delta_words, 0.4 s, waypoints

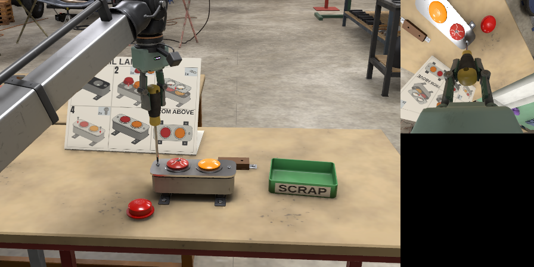R -119 355 1027, 0 100 0, -74 0 -68, 31. Camera 604, -1 39 92, 100 2 0

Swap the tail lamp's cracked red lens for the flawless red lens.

R away 2 cw 64 close 9
